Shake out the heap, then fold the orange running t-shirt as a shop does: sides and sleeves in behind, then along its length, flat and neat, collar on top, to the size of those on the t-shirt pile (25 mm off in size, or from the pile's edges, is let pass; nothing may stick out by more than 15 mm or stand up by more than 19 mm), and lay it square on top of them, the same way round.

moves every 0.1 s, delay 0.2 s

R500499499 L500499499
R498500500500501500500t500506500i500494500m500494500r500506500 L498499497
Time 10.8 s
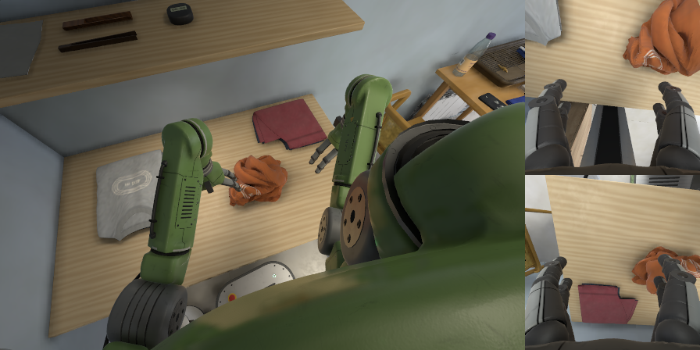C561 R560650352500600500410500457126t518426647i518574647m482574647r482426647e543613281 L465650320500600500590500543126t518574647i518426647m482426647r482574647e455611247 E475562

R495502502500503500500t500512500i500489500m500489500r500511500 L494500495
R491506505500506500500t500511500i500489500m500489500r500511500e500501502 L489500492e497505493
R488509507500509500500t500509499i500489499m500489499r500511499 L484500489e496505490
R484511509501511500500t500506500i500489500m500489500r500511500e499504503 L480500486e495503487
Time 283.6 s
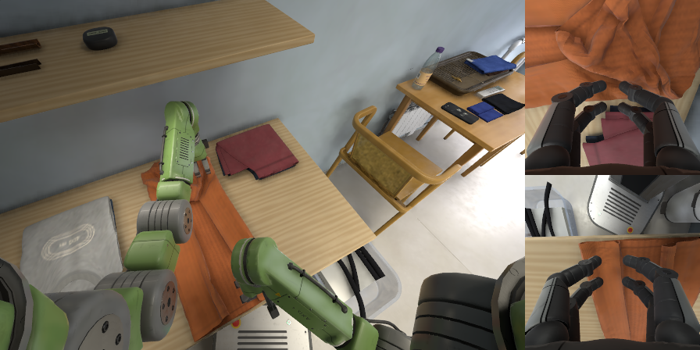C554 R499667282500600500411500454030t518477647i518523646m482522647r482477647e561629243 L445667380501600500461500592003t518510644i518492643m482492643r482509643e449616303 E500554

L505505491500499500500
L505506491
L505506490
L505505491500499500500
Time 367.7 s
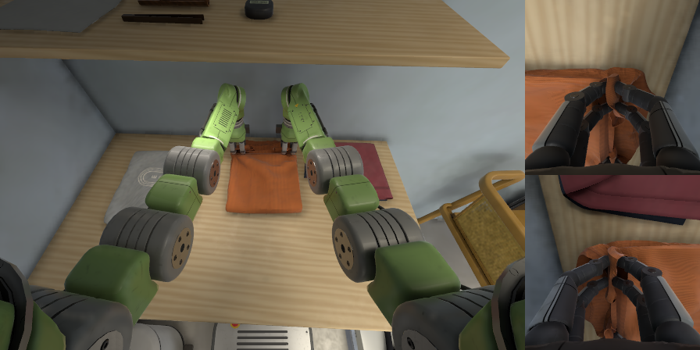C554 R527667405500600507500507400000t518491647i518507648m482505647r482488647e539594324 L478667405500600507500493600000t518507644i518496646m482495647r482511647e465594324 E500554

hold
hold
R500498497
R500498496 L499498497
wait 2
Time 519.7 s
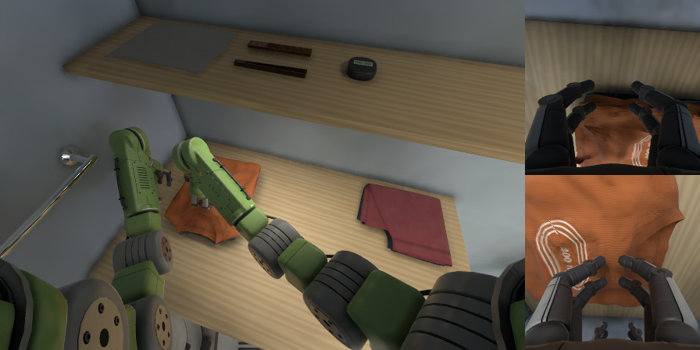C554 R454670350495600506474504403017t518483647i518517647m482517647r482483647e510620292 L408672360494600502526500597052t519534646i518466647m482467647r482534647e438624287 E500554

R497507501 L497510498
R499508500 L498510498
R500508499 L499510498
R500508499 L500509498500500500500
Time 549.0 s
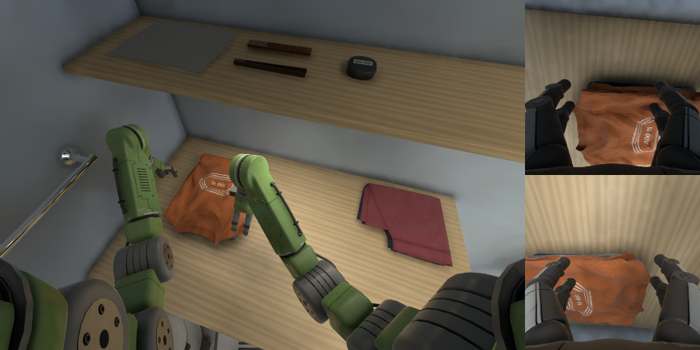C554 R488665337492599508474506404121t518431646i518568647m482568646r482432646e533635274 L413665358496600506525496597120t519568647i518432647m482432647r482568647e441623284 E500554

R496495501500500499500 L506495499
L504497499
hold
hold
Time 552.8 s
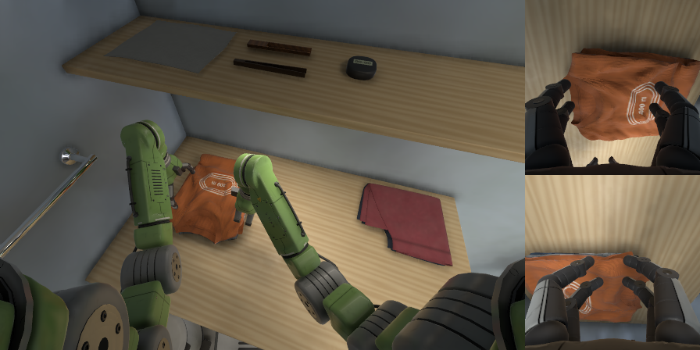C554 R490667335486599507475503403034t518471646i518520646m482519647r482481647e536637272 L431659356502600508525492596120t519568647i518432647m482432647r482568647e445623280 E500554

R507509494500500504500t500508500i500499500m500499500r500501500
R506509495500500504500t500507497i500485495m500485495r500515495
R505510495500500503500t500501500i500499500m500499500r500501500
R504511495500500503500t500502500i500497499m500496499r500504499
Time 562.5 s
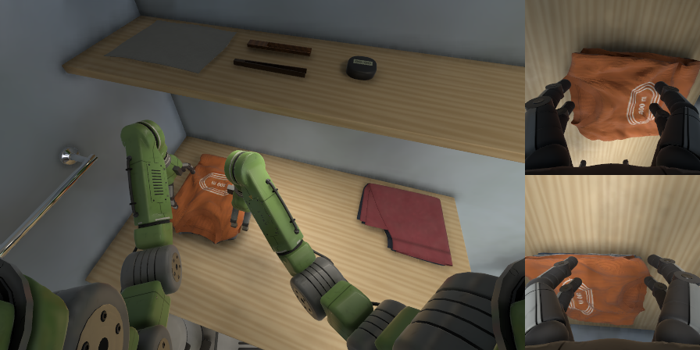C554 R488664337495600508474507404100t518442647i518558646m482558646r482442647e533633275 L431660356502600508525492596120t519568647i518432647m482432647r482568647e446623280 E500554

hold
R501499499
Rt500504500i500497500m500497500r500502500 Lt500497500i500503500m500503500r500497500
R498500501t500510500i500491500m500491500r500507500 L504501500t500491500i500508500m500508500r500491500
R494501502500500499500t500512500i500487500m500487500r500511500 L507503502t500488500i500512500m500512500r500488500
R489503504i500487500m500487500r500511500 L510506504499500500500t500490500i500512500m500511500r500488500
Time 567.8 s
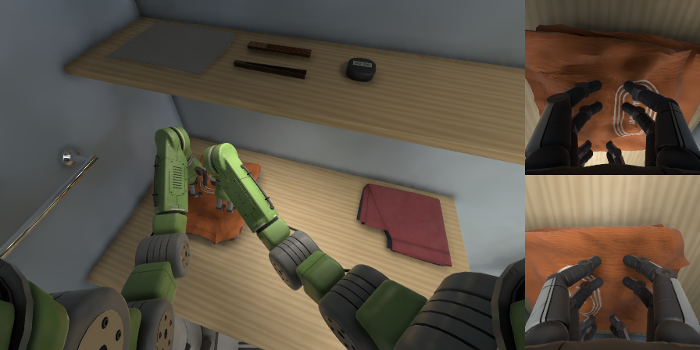C554 R473676354498600505475505403030t518477647i518523647m482523647r482477647e520626291 L440676368504600503525496597030t519523647i518477647m482477647r482523647e447626291 E500554

R497498523 L496498515
R498498519 L497498513502500501500
R499499512502500501500 L498498509502500501500
R500501506 L499501504
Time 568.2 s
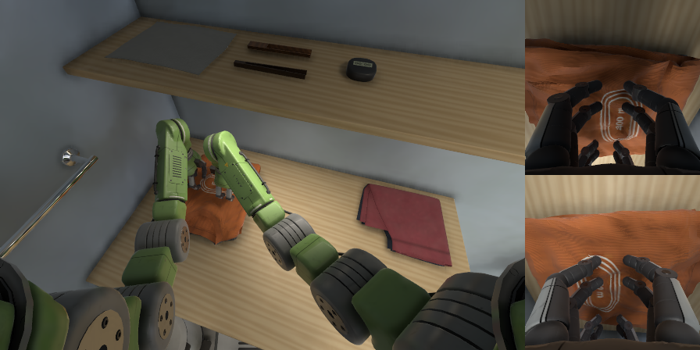C554 R471676365497600506475506403030t518477647i518523647m482523647r482477647e517620298 L438675375503600504525496597029t519523647i518477647m482477647r482523647e446623297 E500554

R501506502 L501506500
R501512500 L501512499
R501517499 L501516499
R501517499 L501517499
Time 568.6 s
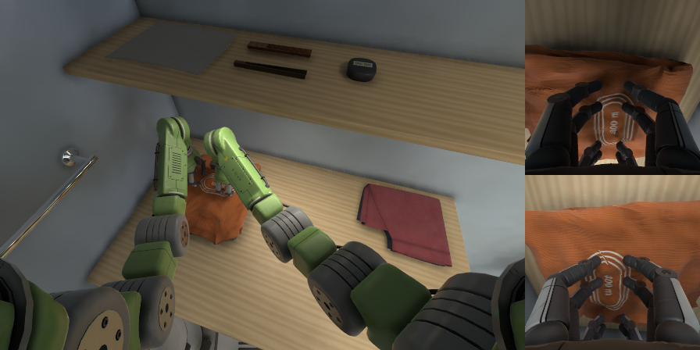C554 R470678368497600508474507404030t518477647i518523647m482523647r482477647e516620299 L438678377502600505525495597029t519523647i518477647m482477647r482523647e446623298 E500554

R501514499 L501515499
R501510498 L501511499
R501505498
L501502498i500499500
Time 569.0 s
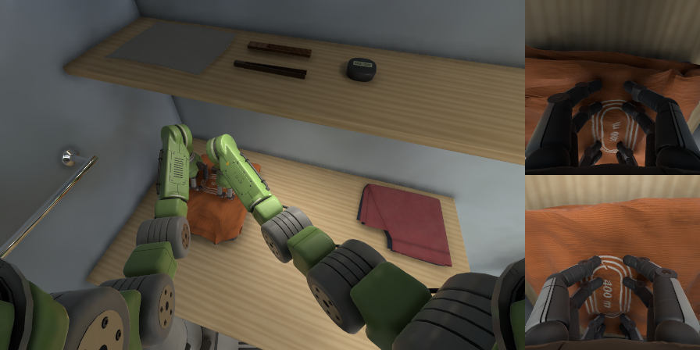C554 R470684368497600508474507404030t518477647i518523647m482523647r482477647e517620299 L438684377502600505525495597029t519523647i518477647m482477647r482523647e447625297 E500554

Ri500501500
hold
hold
R501497499i500501500 L500496499
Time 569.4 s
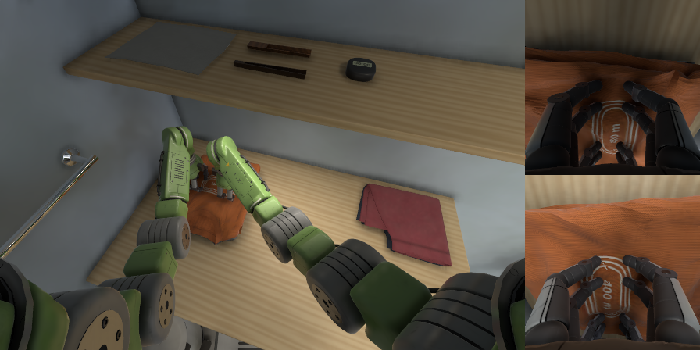C554 R470685368496600508474507404030t518477647i518523647m482523647r482477647e516620299 L438685378502600505525495597029t519523647i518478646m482477647r482523647e446625298 E500554

R501492498t500501500 L501491499
R501487498 L501486499
R501483499 L501483499
R501482500 L501483499
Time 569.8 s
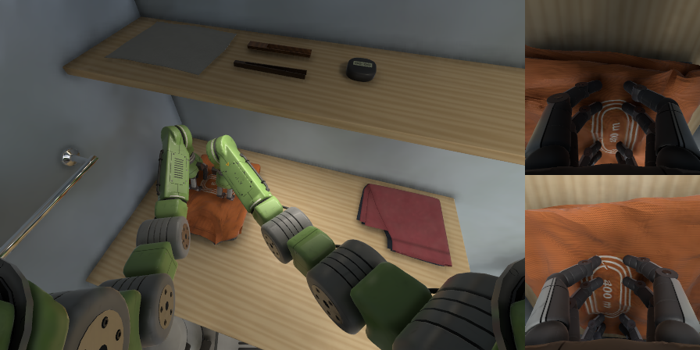C554 R470683367496600508474507404030t518477647i518523647m482523647r482477647e517620298 L438682377502600505525495597030t519523647i518477647m482477647r482523647e447624297 E500554

R502485500t500499500 L501485499
R501491502501500499500 L501489504
R501495505 L501494509501500500500
R500497511502500499500 L501496516
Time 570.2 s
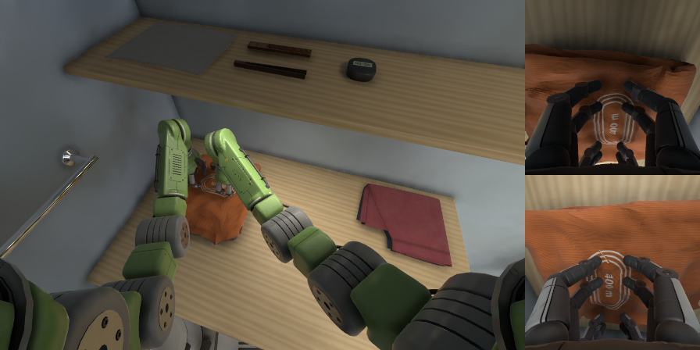C554 R470677368497600509474508404030t518477647i518523647m482523647r482477647e516619299 L438677378502600505525495597030t519523647i518477647m482477647r482523647e446622299 E500554

R500497515 L501498521501500500500
R499498518502500500500 L501497525
R499498518503500500500 L502497526501500500500
R500498516 L502497524502500500500
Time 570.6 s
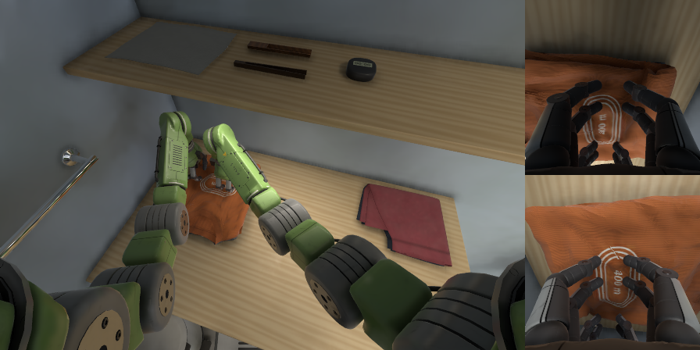C554 R470676374498599511475510404031t518477647i518523647m482523647r482477647e515614303 L438676387502600506525494597030t519523647i518477647m482477647r482523647e446617306 E500554

R500498514502500500500 L501497520
R500498510502501500500 L501498513502500500500
R501500504502500500500 L501499507
R502506500 L501506501
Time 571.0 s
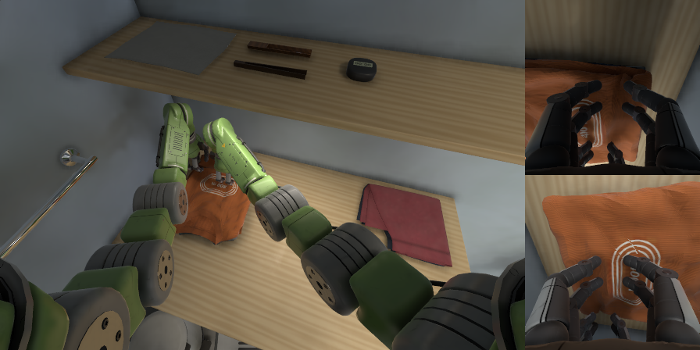C554 R469676381498599514474513404031t518477647i518523647m482523647r482477647e513608307 L438675396502600507525492596030t519523647i518477647m482477647r482523647e445610314 E500554

R502512499501500500500 L501511499
R501516499 L501515498
R501517498 L501516499
R501514498 L501513499
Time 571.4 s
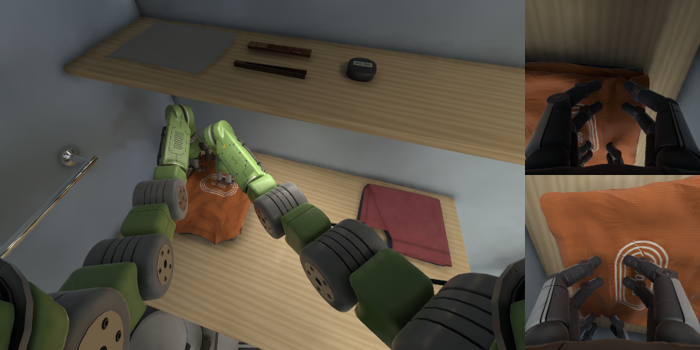C554 R469681382499599515474514404031t518477647i518523647m482523647r482477647e512607308 L438680397502600508525492596030t519523647i518477647m482477647r482523647e445611315 E500554

R502510498 L501509498
hold
R502501497 L501500498
hold
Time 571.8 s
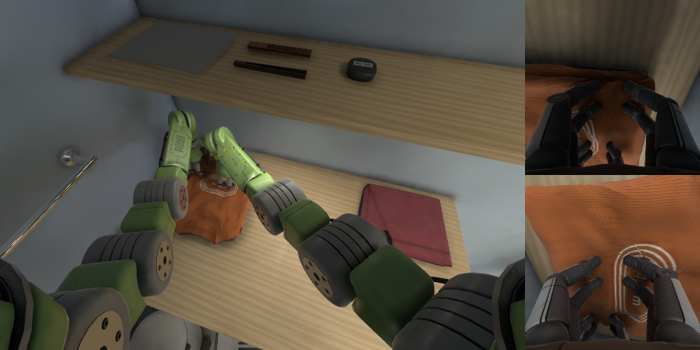C554 R469685382499599515474514404030t518477647i518523647m482523647r482477647e512606309 L438685397502600508525492596030t519523647i518477647m482477647r482523647e445611315 E500554

hold
hold
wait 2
R503499498
Ri500499500
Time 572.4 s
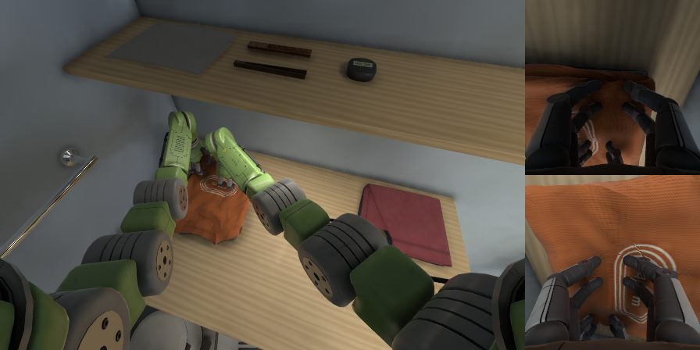C554 R469686382499599515474514404030t518477647i518523646m482523647r482477647e512606309 L438685397502600508525492596030t519523647i518477647m482477647r482523647e445611315 E500554

hold
hold
R502495498 L501495498
R502490498i500501500 L501491498
R501485498 L501486499
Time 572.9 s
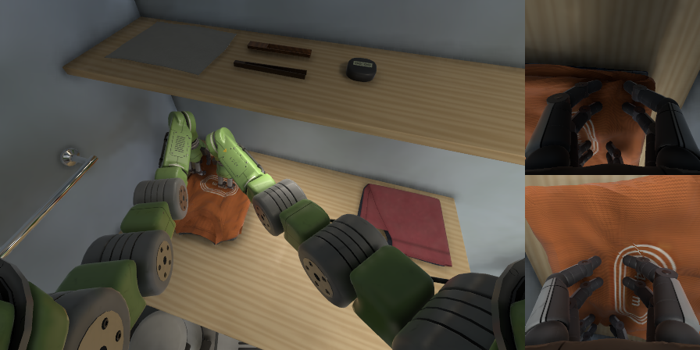C554 R470685382499599515474514404030t518477647i518522646m482523647r482477647e512607308 L438684397502600508525492596030t519523647i518477647m482477647r482523647e445611315 E500554

R501482498 L501482498
R501483498 L501482498
R502486497 L502486498
R505490495499500500500 L505492496500500499500
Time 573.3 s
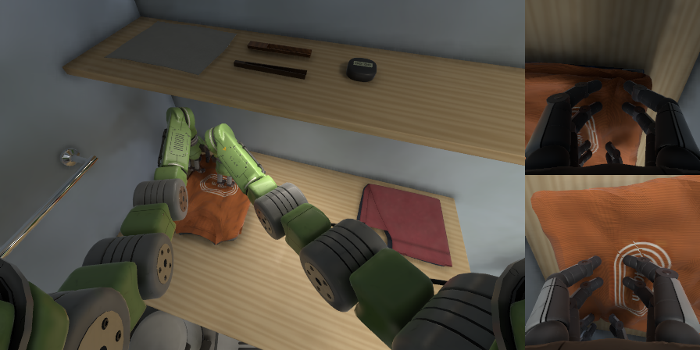C554 R470680381498599515474514404030t518477647i518523646m482523647r482477647e513609307 L438679396502600508525491596030t519523647i518477647m482477647r482523647e445611314 E500554

R508495491498500500500 L508496493
R513497486498500501500 L514497490499500499500
R517498481498500501500 L519497487499500499500
R519498477498500500500 L521498485500500498500
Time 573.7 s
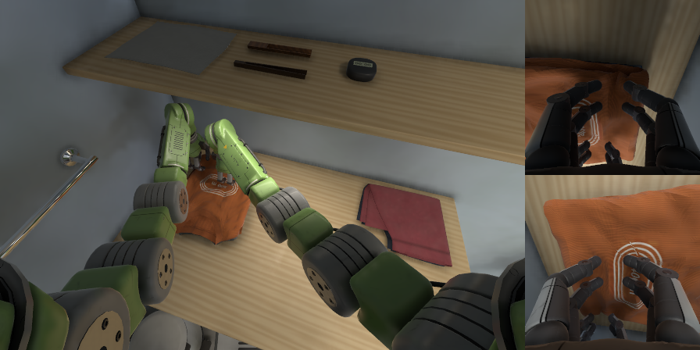C554 R472676379498599513474512404031t518477647i518523646m482523647r482477647e516614304 L440676395503600508525491596030t519523647i518477647m482477647r482523647e447612312 E500554

R519497476498500500500 L522499484
R518498478498500500500 L521498486499500499500
R515499482498500500500 L518499488499500499500
R511500487498500500500 L512500491499500498500
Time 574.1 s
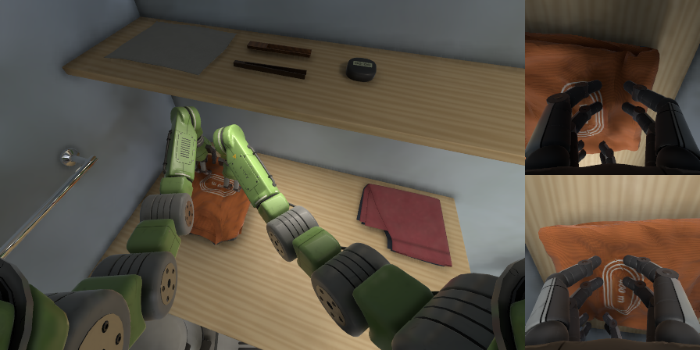C554 R479675370497599511474510404031t518477647i518523646m482523647r482477647e522623297 L449675389505600508525491596030t519523647i518477647m482477647r482523647e450617307 E500554

R507501492498500500500 L507501494
R504506496 L503506497
R501511498 L502512499
R501515499 L501516499
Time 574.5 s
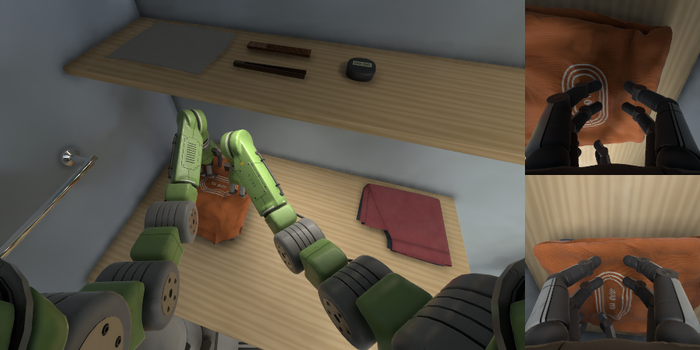C554 R483676366497600509474508404031t518477647i518523647m482523647r482477647e524626294 L453676387507599507525491596030t519523647i518477647m482477647r482523647e451619305 E500554

R500514500 L501517499
R501512499 L500515498
R501508499 L500510499
R501505498 L500504499
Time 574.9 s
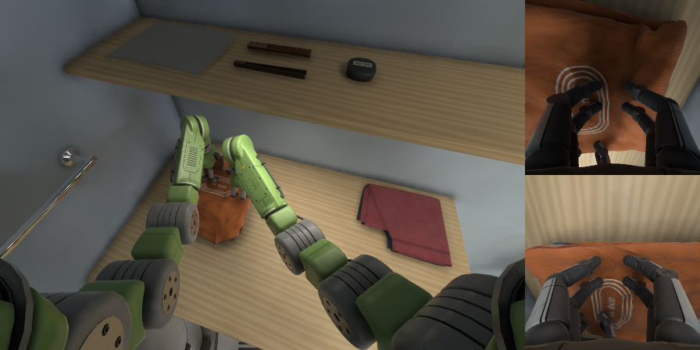C554 R483682366497600508474507404031t518477647i518523646m482523647r482477647e524627294 L453683387507600507525492597030t519523647i518477647m482477647r482523647e451620305 E500554

L501501498
hold
hold
hold
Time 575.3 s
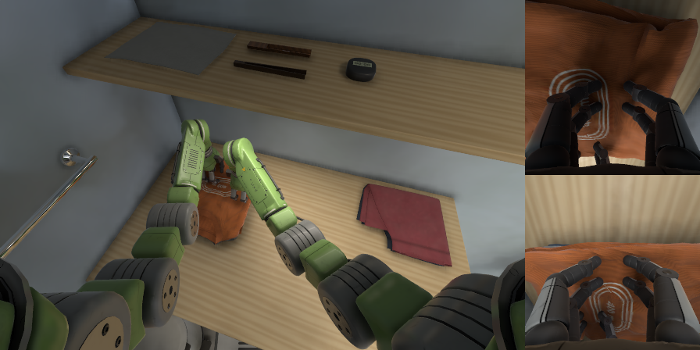C554 R483684366497600508474507404030t518477647i518523646m482523647r482477647e524627294 L453685387507600507525492597030t519523647i518477647m482477647r482523647e451621305 E500554

hold
hold
R500500500
hold
hold
R501499499i500500501 Li500501500
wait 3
Li500499500
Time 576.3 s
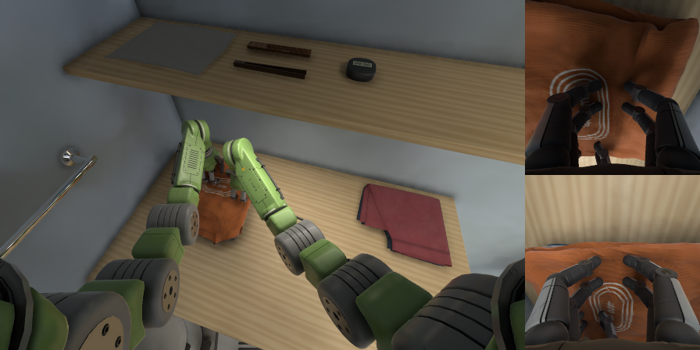C554 R483684366497600508474507404030t518477647i518523646m482523647r482477647e524627294 L453685387507600507525492596030t519523647i518477646m482477647r482523647e451621305 E500554

hold
hold
Ri500500499
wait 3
R501497499 L500497499
R501495499 L500494499
R501493499 L501491499
R501491499 L501489499
R501488499 L500486499
R500487499 L500486499
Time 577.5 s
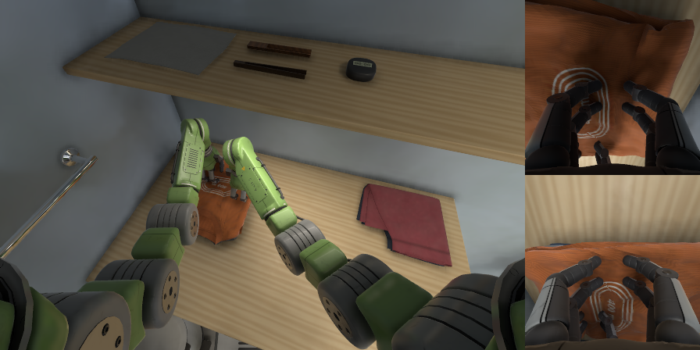C554 R483682366497600508474507404030t518477647i518523646m482523647r482477647e524626294 L453683386507600507525492597030t519523647i518477646m482477647r482523647e451620305 E500554

R500491499 L501490499
L501496499
hold
hold
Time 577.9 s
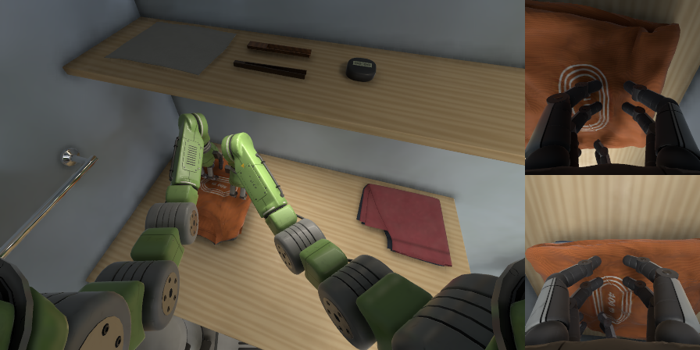C554 R483678366497600508474507404030t518477647i518523646m482523647r482477647e524626294 L453678387507599507525491597030t519523647i518477647m482477647r482523647e451620305 E500554

R501494499t500497500i500503500m500503500r500497500 L500493499t500503500i500497500m500497500r500503500
R501489499t500492500i500509500m500509500r500491500 L500488499t500508500i500492500m500492500r500508500
R501487499t500487500i500514500m500514500r500486500 L500485499501500500500t500513500i500487500m500487500r500513500
R501488500501500499500t500484500i500517500m500517500r500483500 L499486499t500517500i500483500m500483500r500517500
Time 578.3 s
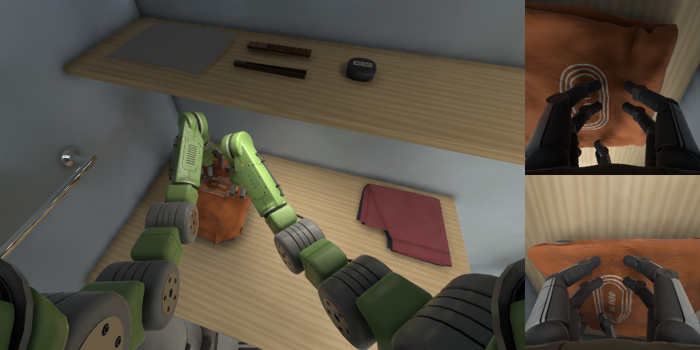C554 R483676366497600509474507404036t518474647i518525646m482526647r482474647e524625294 L453676387507599507525491596035t519526647i518474647m482474647r482526647e451619305 E500554

R501488501t500482500i500518500m500518500r500482500 L497487500501500501500t500518500i500482500m500482500r500518500
R501488503501500498500t500482500i500519500m500519500r500481500 L496488501502500501500t500518500i500481500m500481500r500519500
R502488505501500498500t500482500i500519500m500519500r500481500 L494488501t500518500i500481500m500481500r500519500
R501488506t500482500i500519500m500519500r500481500 L493488502501500501500t500518500i500481500m500481500r500519500
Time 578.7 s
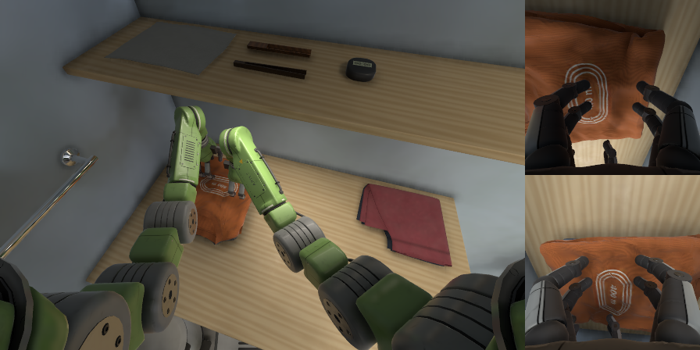C554 R483672367499600510474509404078t518453647i518546647m482546647r482454647e523624295 L452671387506599509525490596077t519547647i518454647m482454647r482546647e451618305 E500554

R502488507501500499500t500481500i500519500m500518500r500481500 L492487503501500501500t500517500i500481500m500481500r500519500
R502488508502500498500t500486500i500516500m500516499r500484499 L491489502501500501500t500517499i500484499m500484499r500516499
R502488508t500492499 L490489503502500501500t500509499
R502489509501500498500t500496500 L489489503502500501500
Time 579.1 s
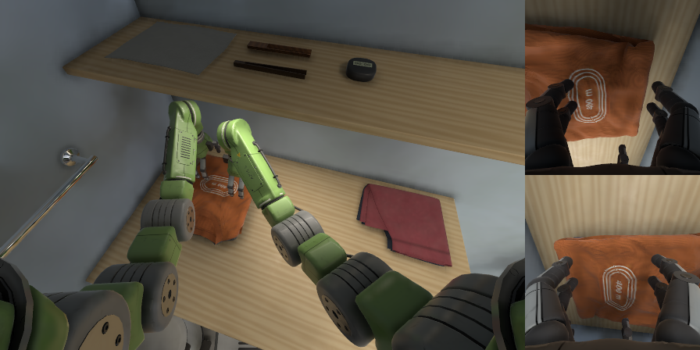C554 R483667370501599511474511404125t518429647i518570647m482570647r482430647e522621298 L448666389505599511525488596123t519570647i518430647m482430647r482570647e449616306 E500554

R502490509t500498500m500501500 L489490503
R502492508501500499500 L490492503501500501500
R502494506 L493494502
R502495503501500499500 L496495501501500501500
